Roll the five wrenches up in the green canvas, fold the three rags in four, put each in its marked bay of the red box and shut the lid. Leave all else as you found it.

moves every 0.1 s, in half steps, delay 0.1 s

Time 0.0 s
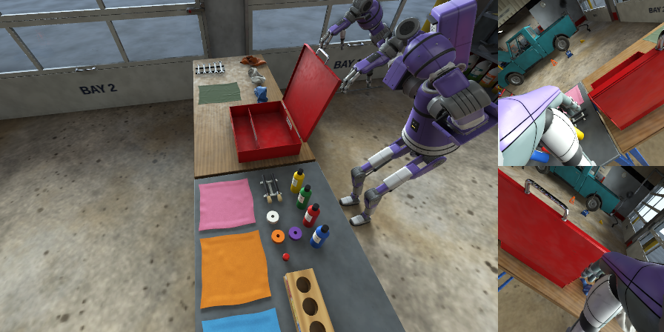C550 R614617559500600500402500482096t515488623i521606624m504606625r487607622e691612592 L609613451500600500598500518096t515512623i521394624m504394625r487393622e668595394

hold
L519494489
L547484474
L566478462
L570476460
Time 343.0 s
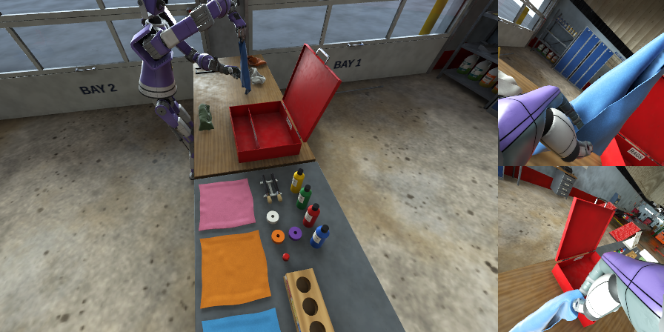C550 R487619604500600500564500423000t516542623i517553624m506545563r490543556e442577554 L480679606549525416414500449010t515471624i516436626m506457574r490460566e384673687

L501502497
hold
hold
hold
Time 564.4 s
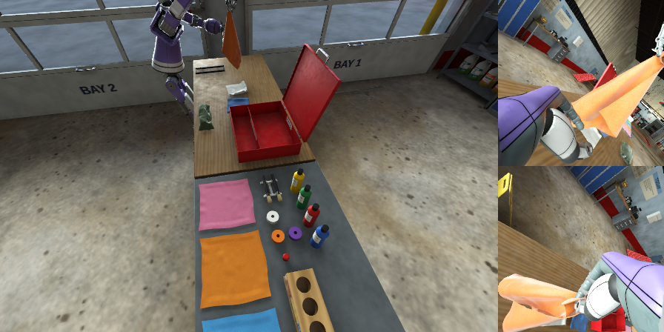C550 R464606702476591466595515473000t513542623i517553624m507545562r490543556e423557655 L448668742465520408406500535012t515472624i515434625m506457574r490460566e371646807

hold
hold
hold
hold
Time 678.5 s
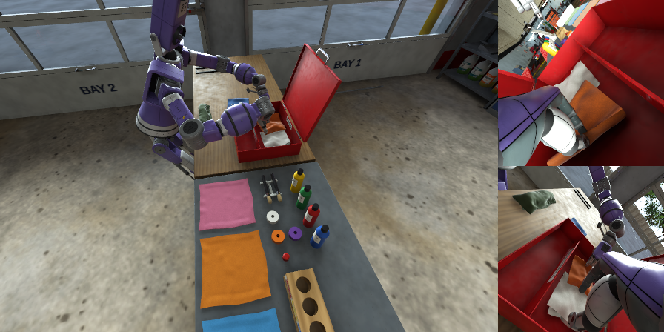C550 R517667452524597504482500598021t515522624i515572626m507543574r490540566e446633403 L526707530525597503482502598000t514461624i517446625m506455563r490457555e454652596

L499512510505500501500
L499512510
L499508505503500501500
hold
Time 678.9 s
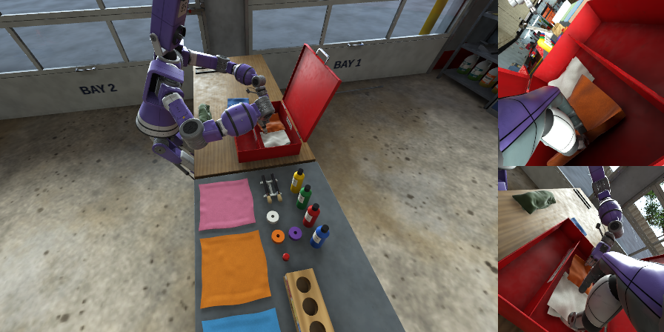C550 R517667452524597504482500598021t515522624i515572626m507543574r490540566e446633403 L526710532524597506482498598000t514461624i517446625m506455563r490457555e454652596

L500500500
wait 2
Lt502494498i501505498m500500502r500501503
L500500500503500501500t501500500i500499500m500501507r500503506
L500500500505500501500t501504500i499495500m500500507r500502506
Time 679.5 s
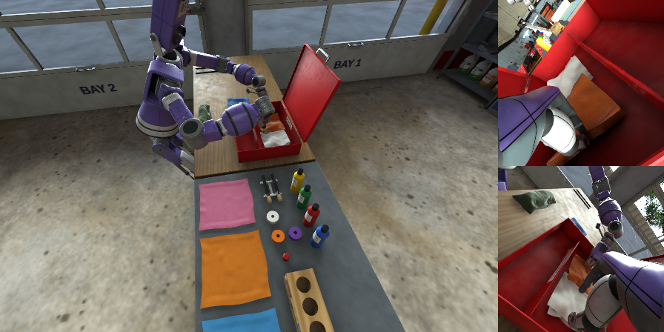C550 R517667452524597504482500598021t515522624i515572626m507543574r490540566e446633403 L526710533524597507482497598000t514461624i517446625m506455563r490457556e454652596

L501500497505500501500m500501508r500501506e507486496
L501498497505500501500t501507500i499493500r500500505e507488496
L500498500504500500500t500504500i499496500m500501504e504494495
L500500500504500500500t500505500i499495500m500500502r500500502
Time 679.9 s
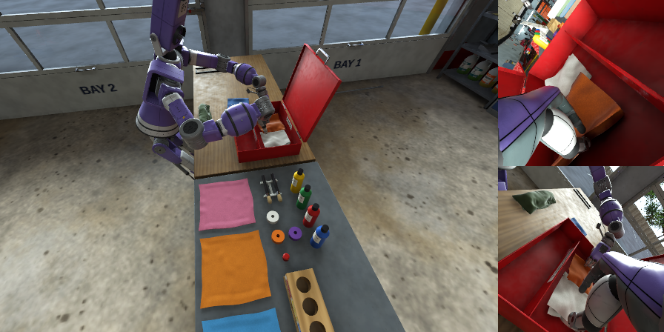C550 R517667452524597504482500598021t515522624i515572626m507543574r490540566e446633403 L526710532523597511482493598002t515466624i516441625m507457573r490460564e455650595

L500498500505500501500
L499494503505500501500t500503500i500497500
L499486505505500501500t500503500i500497500
L499482505507500500500
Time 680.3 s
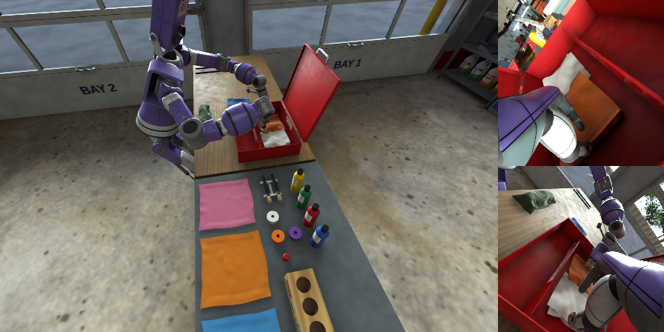C550 R517667452524597504482500598021t515522624i515572626m507543574r490540566e446633403 L526709533523596514482489598009t515471624i515436625m507456575r490460566e456649594

L498482504507500500500t500502500i500497500
L499482505507500503500
L499478505505500501500t500502500i500498500
L495470503
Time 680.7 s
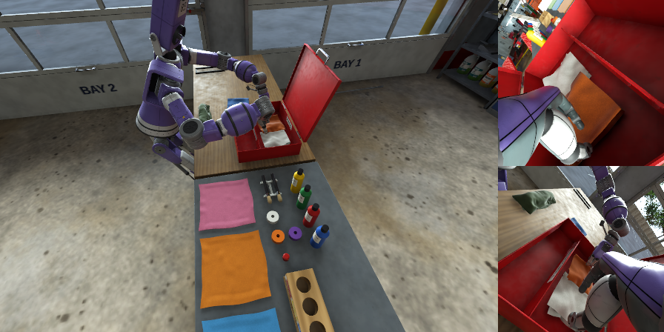C550 R517667452524597504482500598021t515522624i515572626m507543574r490540566e446633403 L525705534522596519482484597013t515473624i515433625m507456575r490460566e457645595

L490458503497500499500t500503500i499498500
L489452502496500500500
L489452502496500500500t500503500i500497500
L489452502495500499500
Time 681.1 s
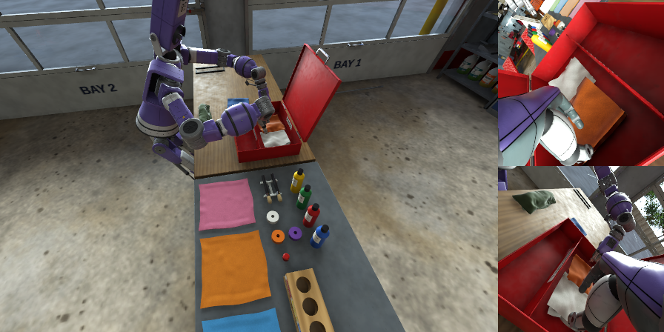C550 R517667452524597504482500598021t515522624i515572626m507543574r490540566e446633403 L524697535522596519482485597017t515476624i515431625m507456575r490460566e456642598

L489452502495500499500t500503500i500497500e495476519
L489452502496500500500e497476518
L491456501496500500500e497480514
L494476501
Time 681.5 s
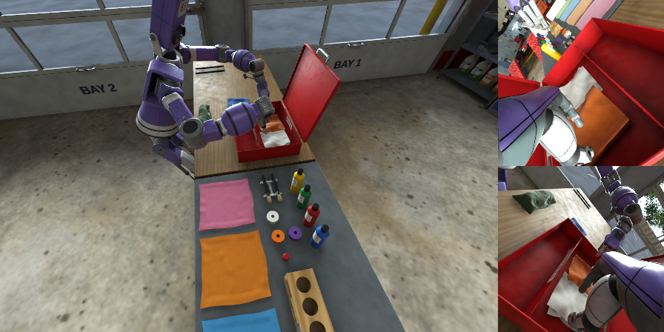C550 R517667452524597504482500598021t515522624i515572626m507543574r490540566e446633403 L521686535523596515482489598021t515478624i515428625m507456575r490460566e455637602

hold
L500502500498500501500
hold
L498500504
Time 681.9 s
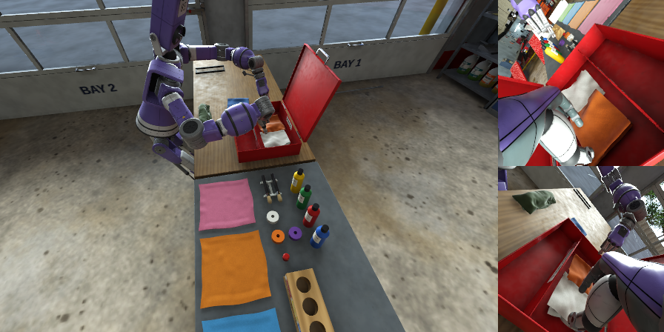C550 R517667452524597504482500598021t515522624i515572626m507543574r490540566e446633403 L521683535523596514482490598022t515479624i515428625m507456575r490460566e455636603

L481498526498504501500
L464496549497508499500
L459496560496508500500
L457496561496508500500
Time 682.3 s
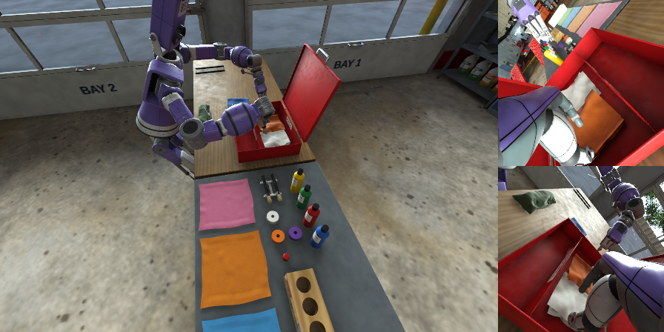C550 R517667452524597504482500598021t515522624i515572626m507543574r490540566e446633403 L517682540523597512485492599022t515479624i515428625m507456575r490460566e451637609

L458498558496510500500
L457498561496510500500
L457498561496508500500e448494550
L457496561496508500500
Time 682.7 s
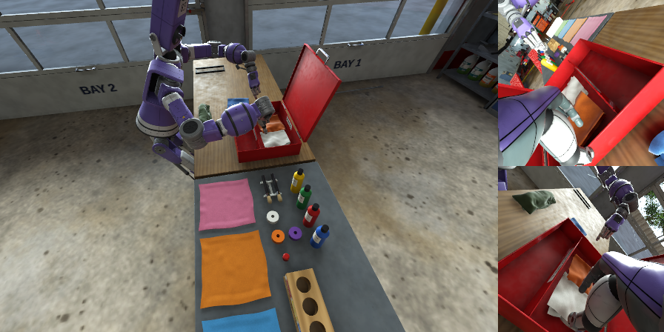C550 R517667452524597504482500598021t515522624i515572626m507543574r490540566e446633403 L507681553524597507492495600022t515479624i515428625m507456575r490460566e440638621

L459496560496508500500
L459496560497510502500
L457498561497510502500
L460500557496508500500
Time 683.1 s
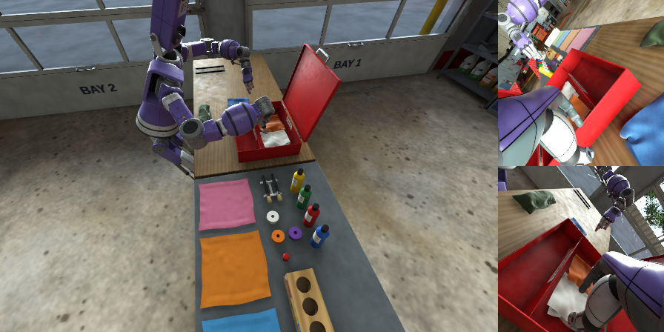C550 R517667452524597504482500598021t515522624i515572626m507543574r490540566e446633403 L497681567525597502499498600022t515479624i515428625m507456575r490460566e427637630

L464514552496504500500
L467530546
L469538542497500502500
L471536541
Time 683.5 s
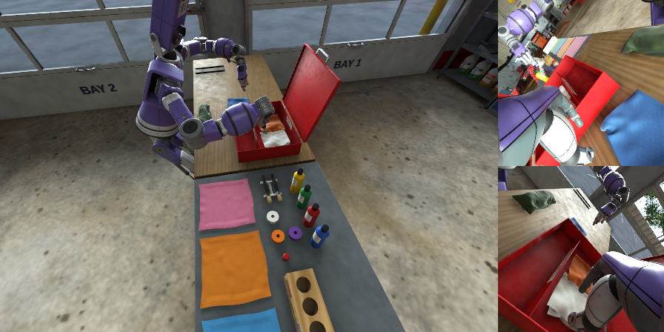C550 R517667452524597504482500598021t515522624i515572626m507543574r490540566e446633403 L490682577525597498502501600022t515479624i515428625m507456575r490460566e416637636

L469536542498500501500
L469538542497500499500
L470536539496500500500
L472534538
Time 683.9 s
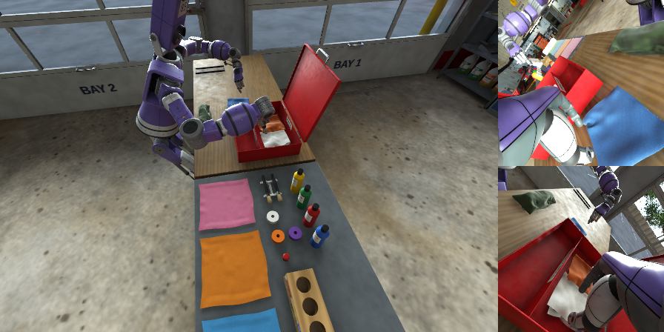C550 R517667452524597504482500598021t515522624i515572626m507543574r490540566e446633403 L482692587525597496502504600022t515479624i515428625m507456575r490460566e406638639

L482522525
hold
hold
hold
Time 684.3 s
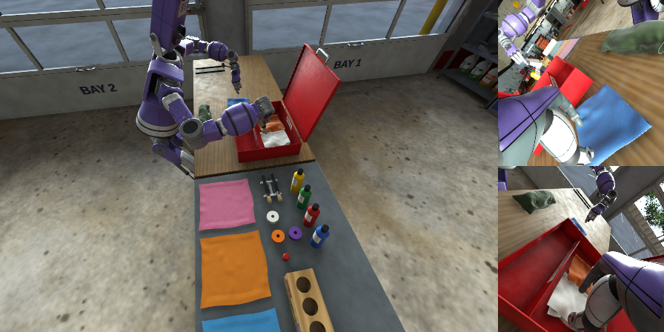C550 R517667452524597504482500598021t515522624i515572626m507543574r490540566e446633403 L478696592525597494502505600022t515479624i515428625m507456575r490460566e402637640

hold
L497516499497500499500
L497530499496500500500e502502499
L497536499496500500500
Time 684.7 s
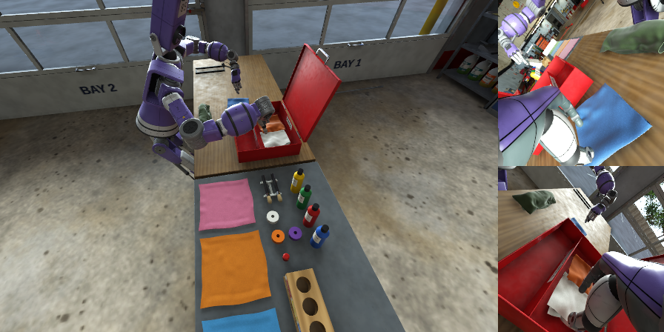C550 R517667452524597504482500598021t515522624i515572626m507543574r490540566e446633403 L478698592525597494502506600022t515479624i515428625m507456575r490460566e401638640

L497534499496500500500i500499500
L495536499496500500500
L496534500
L498526501
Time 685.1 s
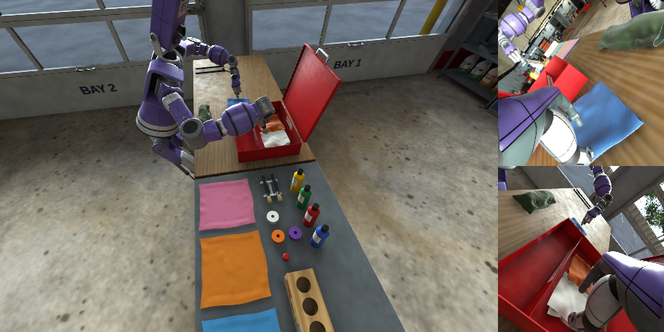C550 R517667452524597504482500598021t515522624i515572626m507543574r490540566e446633403 L477706592524597490502509600022t515479624i515427625m507456575r490460566e402640639

L500518500
L500516500
L500516500
L500516500
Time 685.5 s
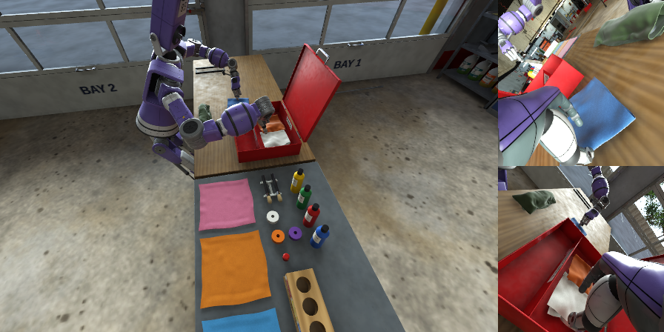C550 R517667452524597504482500598021t515522624i515572626m507543574r490540566e446633403 L477710592524596490502510600022t515479624i515427625m507456575r490460566e403642639

L500516500
hold
hold
L500500500
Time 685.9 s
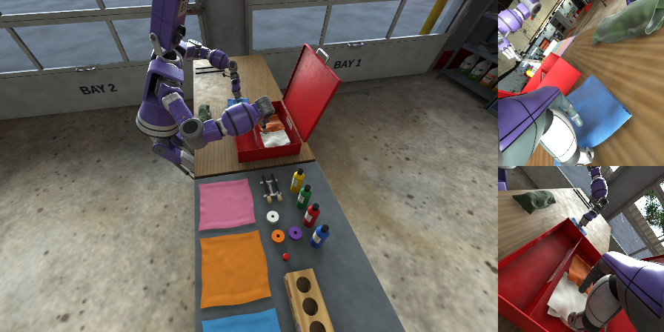C550 R517667452524597504482500598021t515522624i515572626m507543574r490540566e446633403 L477713592524596490502510600022t515479624i515427625m507456575r490460566e403643638

hold
L500500500498500501500
L500502500
L500504500
L502504499
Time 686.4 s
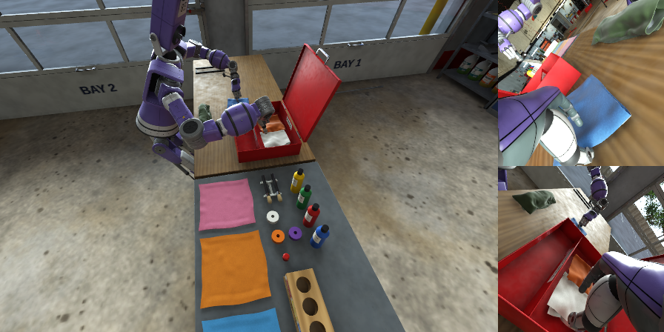C550 R517667452524597504482500598021t515522624i515572626m507543574r490540566e446633403 L477714592524596489502510599022t515479624i515427625m507456575r490460566e403643638

L502506499
Lt500501501
Lt500497500i500503500m500500499
Lt501491499i501510499m500500497r500500498
Lt502483496i502517496r500500497
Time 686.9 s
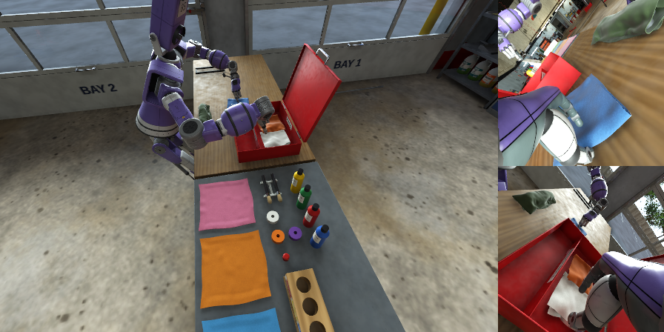C550 R517667452524597504482500598021t515522624i515572626m507543574r490540566e446633403 L477714592524596490502510599021t515479624i515428625m507457574r490460566e403643638

L499504498t502481496i502517496m500500497r500500497
L499502498i501510497m500500497r500500497
Lt500496500i500502500m500500497r500500497
L502502499t500505502i499494502m500500497r500500497
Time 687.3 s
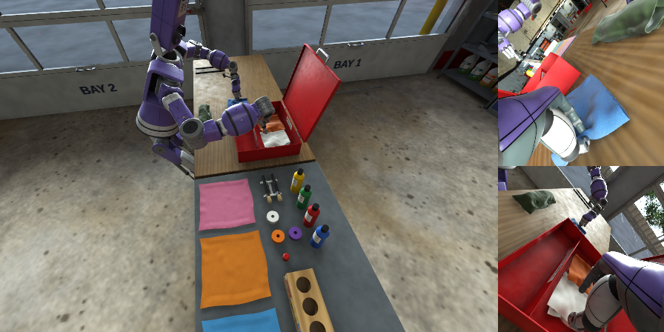C550 R517667452524597504482500598021t515522624i515572626m507543574r490540566e446633403 L477714592524596490502510599000t516462621i517444622m507456570r490460562e403644638

L502504499i499494503m500500497r500499497
Li499497502
Lr500499500
L501506502m500500501r500500501
Lt499503502m500500502r500500502
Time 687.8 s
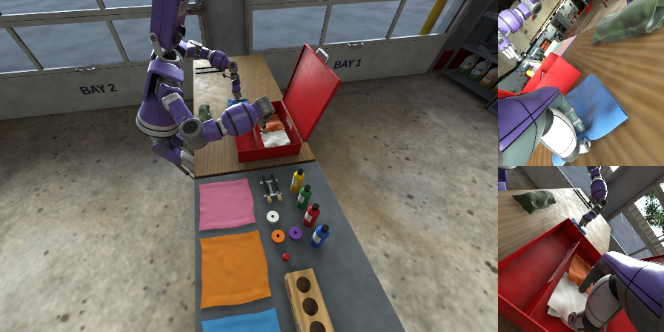C550 R517667452524597504482500598021t515522624i515572626m507543574r490540566e446633403 L477714591524596489502511599002t516465622i516440624m507456567r490458559e404644638

Li499498501r500501502
L501504502t499505502i499497501m500500502r500501503
Lt499507502i499496501m499499503r500501504
Lt499509501i499495500m499499504r500500504
Lt499510501i500495500r500500503
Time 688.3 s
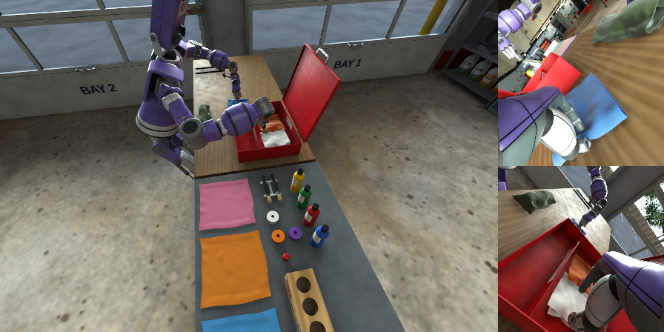C550 R517667452524597504482500598021t515522624i515572626m507543574r490540566e446633403 L477714591524596489502510599003t516465623i515437625m506456570r490460564e404644638

Lt499511502i500496500m500500502
Lt500508502i500499500m500500502
Lt500508502i500501500
L499506503t500503502m500501501
Lt500502501
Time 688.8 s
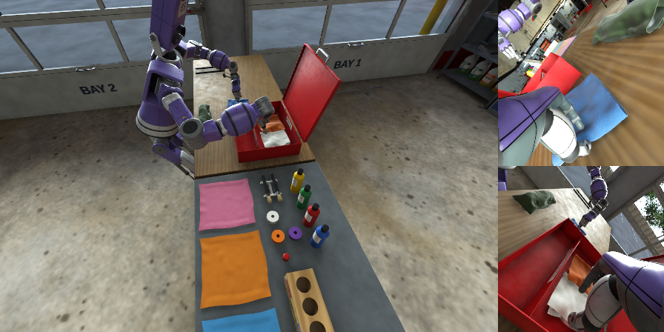C550 R517667452524597504482500598021t515522624i515572626m507543574r490540566e446633403 L477714591524596489502510599008t515468623i515434625m506456574r490460566e404644638

Lt501495499i501507498m500500499r500500499
Lt502488496i502515496m500500497r500500497
Lt502484494i502518494m500500497
Lm500500497r500500497
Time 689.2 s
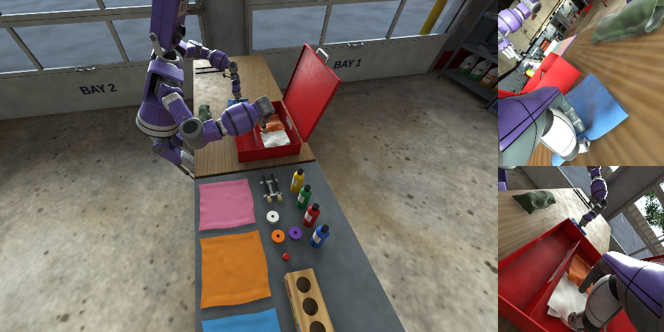C550 R517667452524597504482500598021t515522624i515572626m507543574r490540566e446633403 L477714592524596490502510599000t515464622i516440624m506456572r490460564e403644638

L500502500t502488496m500500497r500500497
Lm500500497
L500504500t503489497i502510497m500500497r500500497
L500506500t503488496i502511496m500500497
Lm500500497r500499497
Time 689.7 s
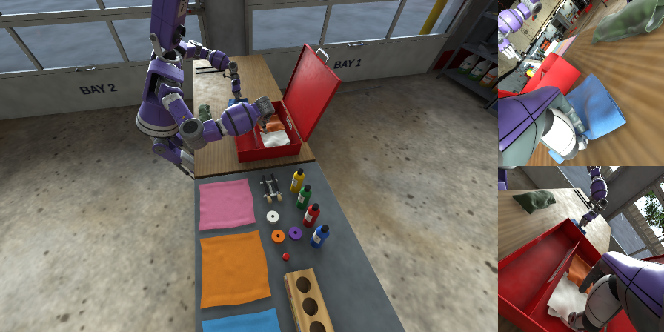C550 R517667452524597504482500598021t515522624i515572626m507543574r490540566e446633403 L477715591524596489502511599000t514460622i517444623m506456567r490460559e404644638

Lt503489497i501510497m500500497
Lt503489496i502511496r500499498
Lt503487496i502512496m500499498r500499499
Lt503486495i502513495r500499499
Lr500499499
hold
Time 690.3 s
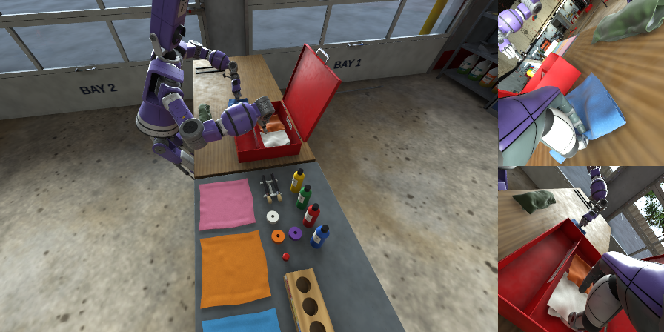C550 R517667452524597504482500598021t515522624i515572626m507543574r490540566e446633403 L477714591524596489502511599000t514460622i517444623m506456563r490458556e404644638

hold
L498504501
hold
L500506500i502514495
Lt504486495
hold
Lt504485494
Li503514494
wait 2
L498500501503500501500
L498498501504500500500
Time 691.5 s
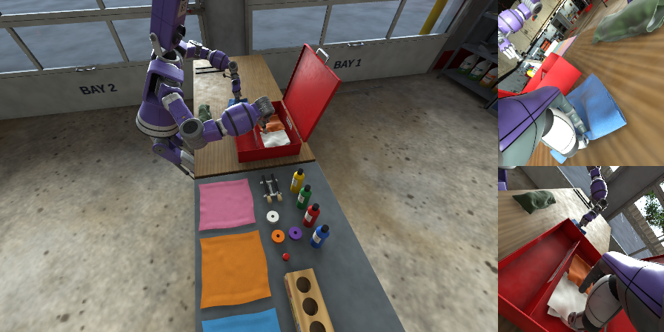C550 R517667452524597504482500598021t515522624i515572626m507543574r490540566e446633403 L477714591524596489502510599000t514460622i518445624m506455563r490457556e404644638

L498496501506500499500
L497494499506500499500
L500492500504500500500t502488496i500511495
L500490500504500500500t501494498i499506498r500499500
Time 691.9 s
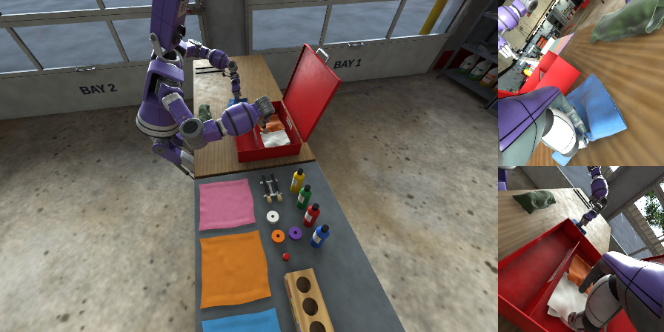C550 R517667452524597504482500598021t515522624i515572626m507543574r490540566e446633403 L477713591525597493502506600000t514459622i518445624m506455563r490457556e403643638

L501482495504500500500t502496499i500504499
L502474492503500501500
L501470490503500501500
L501472490503500501500t502495499
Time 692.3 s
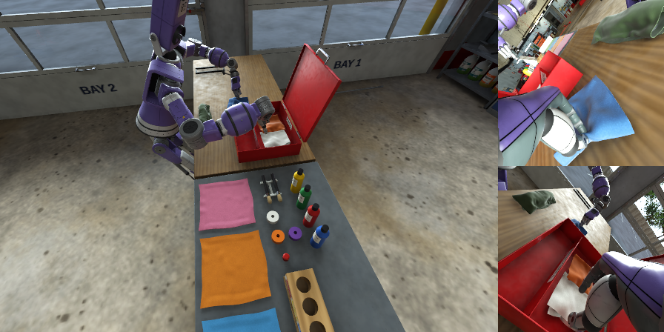C550 R517667452524597504482500598021t515522624i515572626m507543574r490540566e446633403 L477708590525597496502504600000t514460623i517445624m506455563r490456556e403641639

L503472489
L503472489503500501500
L503472489i500505498
L503470489t502495498
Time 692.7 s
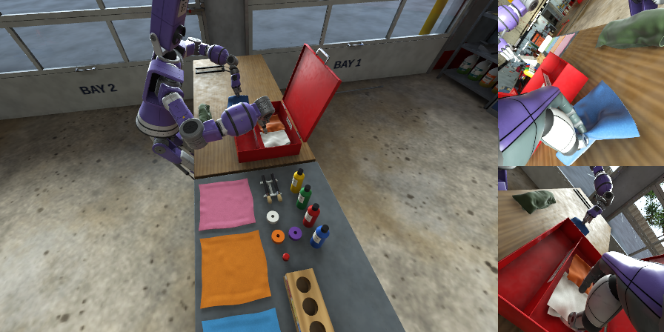C550 R517667452524597504482500598021t515522624i515572626m507543574r490540566e446633403 L478702588525597498502501600000t514460623i517444624m506455563r490456556e403639639

L501472490502500499500
L502470492
L502464492503496501500
L503460493501492502500
